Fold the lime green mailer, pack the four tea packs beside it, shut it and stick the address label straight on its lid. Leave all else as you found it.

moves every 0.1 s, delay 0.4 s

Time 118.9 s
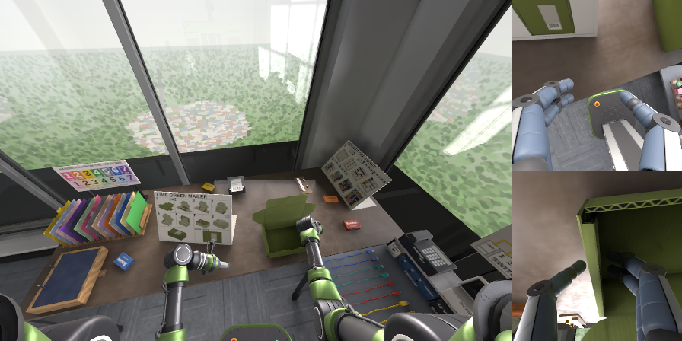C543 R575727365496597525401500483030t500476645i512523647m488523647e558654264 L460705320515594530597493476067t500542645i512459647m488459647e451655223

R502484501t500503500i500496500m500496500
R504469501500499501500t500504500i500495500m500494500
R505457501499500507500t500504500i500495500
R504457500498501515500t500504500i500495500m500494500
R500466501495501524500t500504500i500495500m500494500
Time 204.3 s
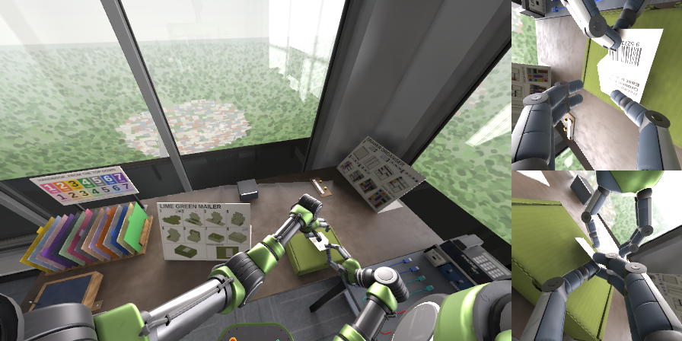C543 R583688329464532588544423546000t500495643i512503646m488503645e544655233 L580687348565575511430566473039t500529646i512472647m488472646e494630287

hold
L499506499
Lt500505501
Lt500507502
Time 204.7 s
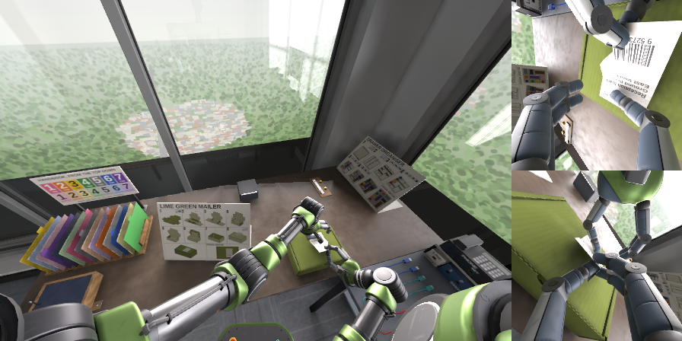C543 R583690329464533587544423547000t500495643i512503646m488503645e545655233 L581692349566575511430566473038t500528645i512472647m488472646e495629287

Lt500508502
Lt500509503
Rt500504499i500496498m500497499 L499503499t500510503
Rt500501500i500499500m500499500 Lt500511503
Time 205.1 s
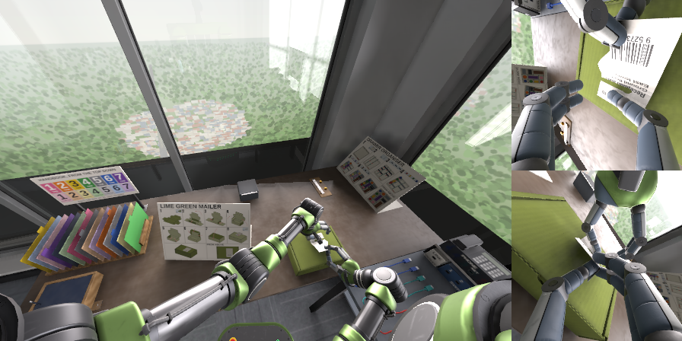C543 R584690329464533587544423547000t500494644i512502646m488503645e545655234 L581693349565575511430566473034t500524644i512472647m488472646e495628288

Rt500498500i500502500m500502500 L499503499t500512502
Rt500497500i500503500m500503500 Lt500512502
Rt500496500i500504500m500504500 Lt500513502
Rt500491500i500510500m500510500
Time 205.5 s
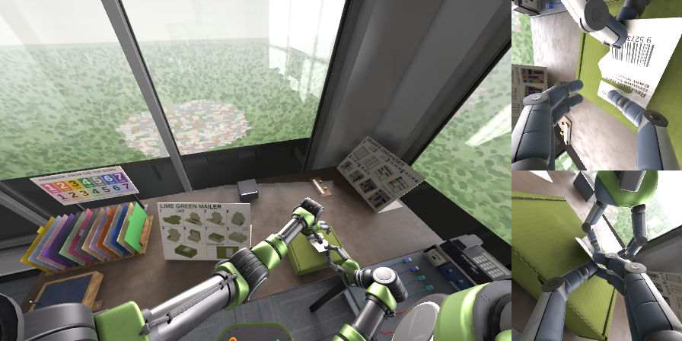C543 R584690329464533587544423547000t500494644i512503646m488503645e545655234 L581692349565575511430566473035t500525645i512472647m488472646e496628288

Rt500488501i500510500m500509501 Lt500513502
R499499498t500487502m500507501 Lt500513502
R499499497t500489502 Lt500513502
R499499496 Lt500513502
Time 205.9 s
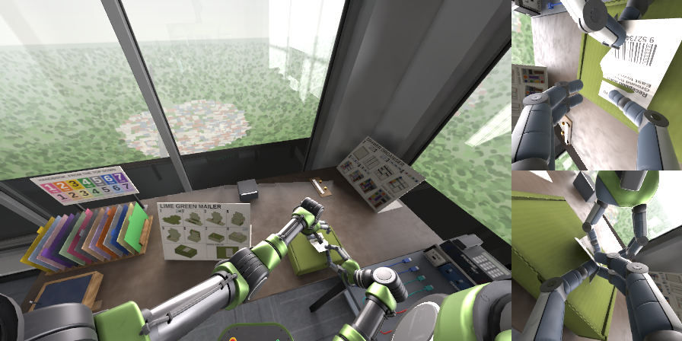C543 R584690329464533587544423547000t500492644i512506646m488507645e545655234 L581692349566575512430566473037t500526645i512472647m488472646e495628288

R500500496t500496501m500501500 Lt500514502
R500500495
R500500494t500500501
R500499493t500501500 Lt500514503
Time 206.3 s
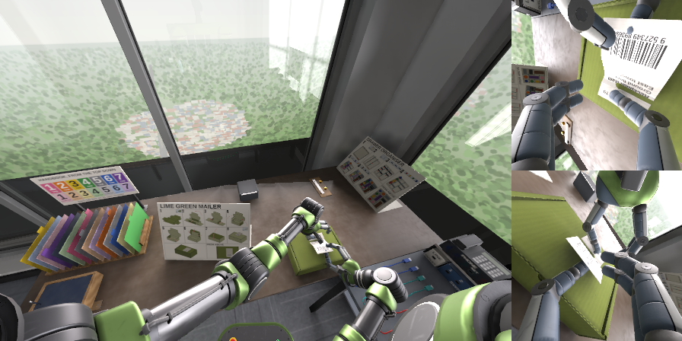C543 R584690329464533587544423547019t500478645i512515646m488514646e545655234 L582692349566575512430566473038t500527645i512472647m488472646e495628288

R500499493t500503500 Lt500515503
R500499492t500504499
R501499491t500505499
R501498490t500506498 Lt500515502
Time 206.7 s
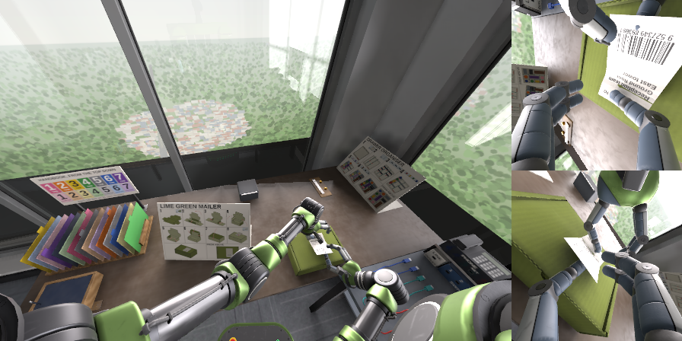C543 R584690328465533587544423547022t500476647i512515646m488515646e544655233 L582692349566575511430566473038t500528645i512472647m488472646e495628288

R502498490t500506498
R501498490
R502499490t500506497
R502499490
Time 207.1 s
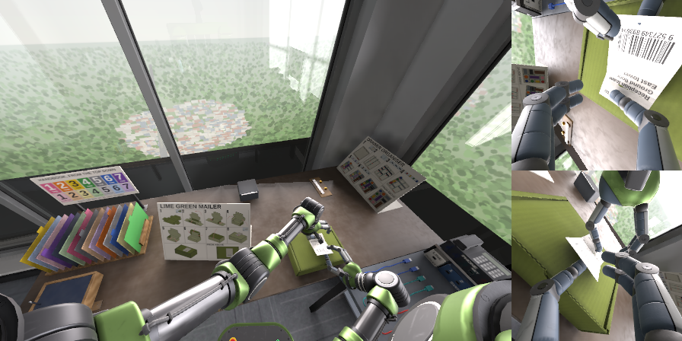C543 R584690326465533588544423547021t500477647i512515646m488515646e543655233 L582692349566575511430566473039t500528646i512472647m488472646e496628288

R501499492 L497507498500500500500
Lt500515501
Rt500501500
hold
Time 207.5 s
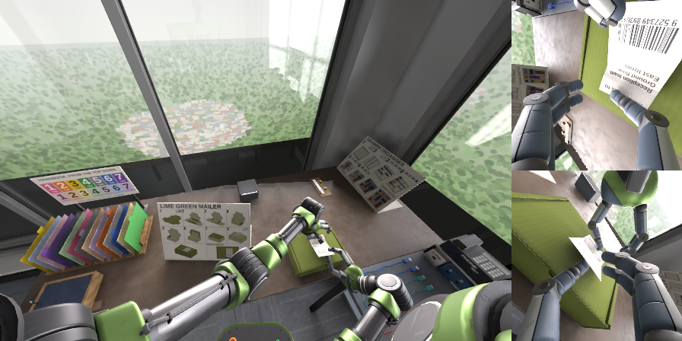C543 R585690324464533587544423547016t500482645i512515646m488515646e542655233 L582692349566574512430566473039t500528646i512472647m488472646e496628288

Rt500499501 Lt500515501
hold
hold
Rt500499500 Lt500515502
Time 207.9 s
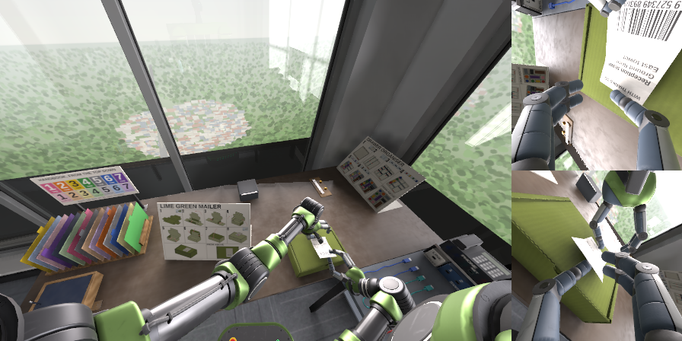C543 R585690322464533587544423547014t500484644i512515646m488515646e542654233 L582692350566574512430566474039t500529645i512472647m488472646e495628288

Rt500499500
Rt500498501 L497504498500499500500
L496501497
R500498502500498500500 L495497497499498501500t500515502
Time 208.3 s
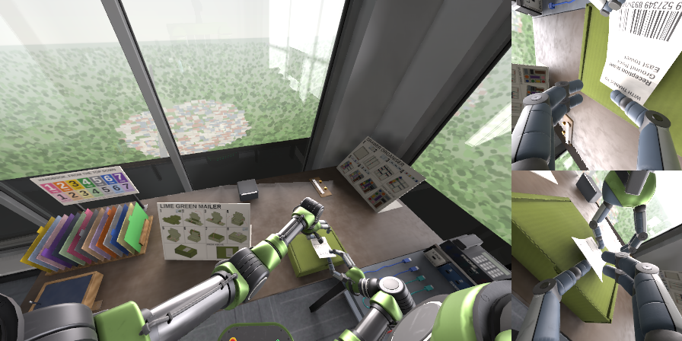C543 R585690322464533587544423547015t500483645i512515646m488515646e541654233 L582692350566574512430566474039t500529645i512472647m488472646e495628288

R501497504500495500500 L495493495499499501500
R501495506500492500500 L495491493
R502495507500491500500 L496492491t500509500
R502495508500491500500 L498494491t500504500
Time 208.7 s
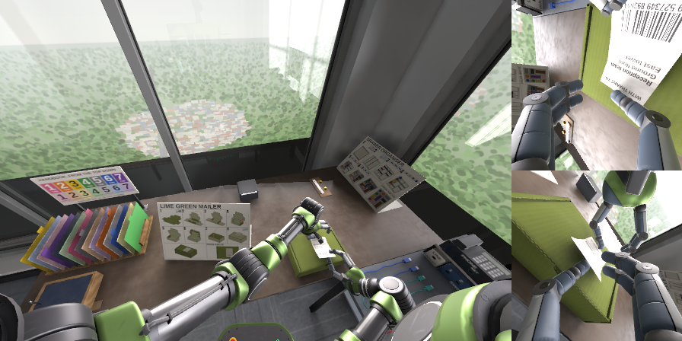C543 R585690322464533587544423547017t500481646i512515646m488515646e542655233 L582691349566574513430567473041t500530646i512472647m488472646e495629287

R502495508500491500500 L499496492t500499500
Rt500501499 L500497494t500491499
R500498502500496500500t500502499 Lt500489499
Lt500490499
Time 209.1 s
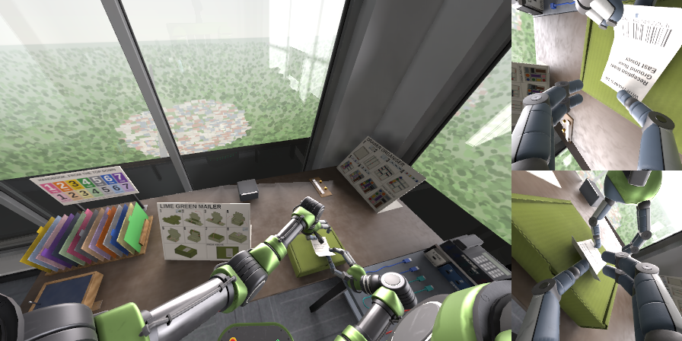C543 R585689324457533584540423551018t500480646i512515646m488515646e547656236 L581689347565575512430566472052t500541647i512472647m488472646e494631285

hold
hold
hold
hold
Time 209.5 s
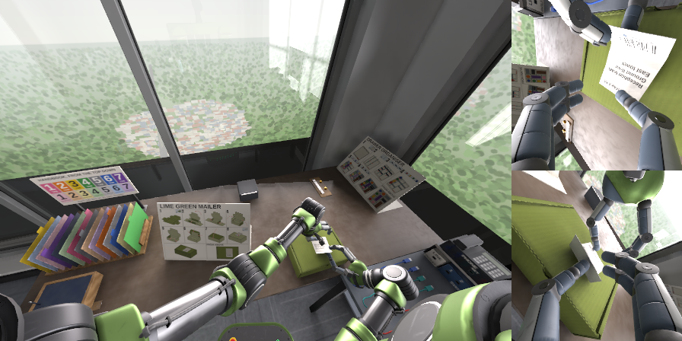C543 R586688326452533581536424553017t500481645i512515646m488515646e550656238 L581688346565575512430566472043t500533646i512472647m488472646e493632285

hold
L498499499
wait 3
L493499492500499499500
L488499485
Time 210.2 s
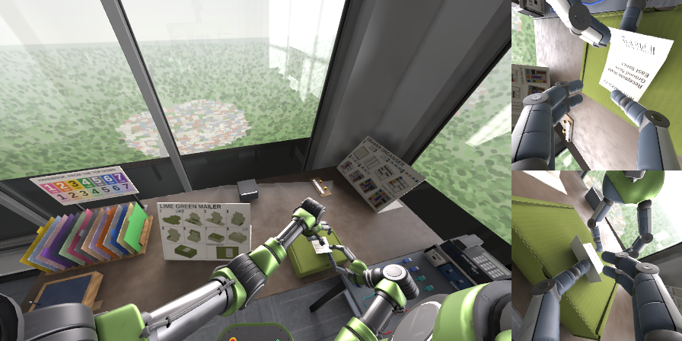C543 R586688326451533581536424553017t500481645i512515646m488515646e550656238 L581688346565575512430566472040t500529646i512472647m488472646e493632285

L487504482
L490508485
L494511491
L497512495
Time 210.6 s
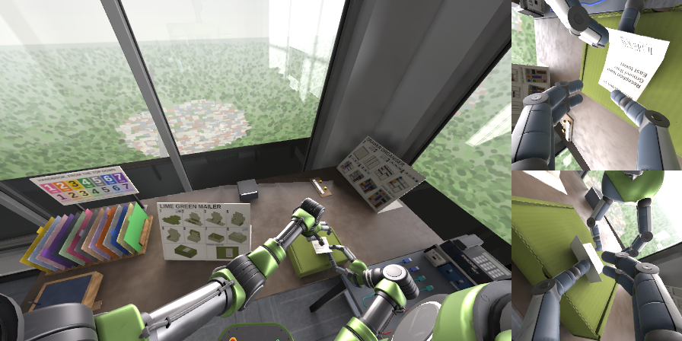C543 R586688326451533581536424553017t500482645i512515646m488515646e550656238 L579688344566574513430566472040t500529646i512472647m488472646e491634283

R499499500 L499510498
L499508499
Rt500499500
Lt500504500
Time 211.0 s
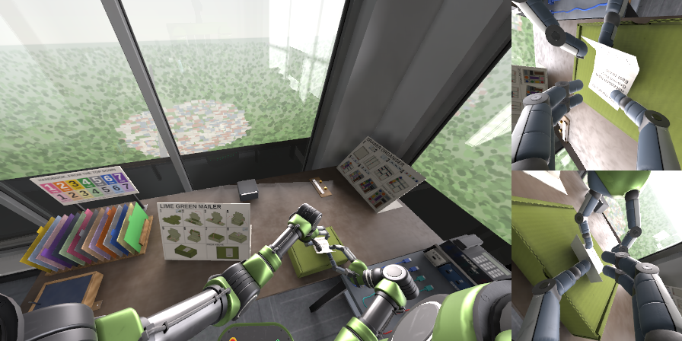C543 R586688326451533581536424553016t500482645i512515646m488515646e550656238 L577691341566574513431566472040t500529646i512472647m488472646e489637280

R501500499500502500500
R502500499500504500500 Lt500507501
R503500499500506500500 Lt500508502
R503499499500506500500t500500501 Lt500509502
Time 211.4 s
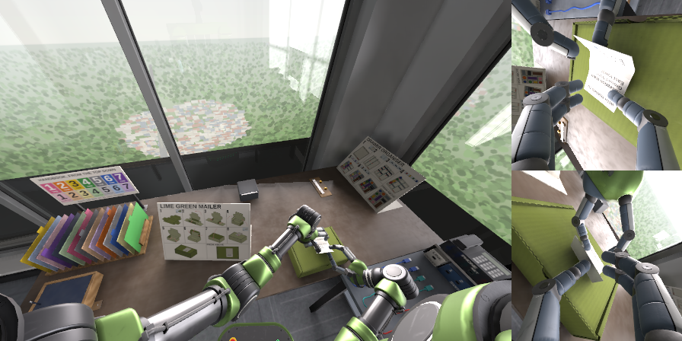C543 R586688326451533581536423553017t500481645i512515646m488515646e550656239 L577693341566574513431566472035t500524644i512472647m488472646e489637280

R504499499500506499500t500501500
R504499499500506499500t500503500 Lt500510503
R505500499500507500500 Lt500511503
R504499498500506500500t500504499
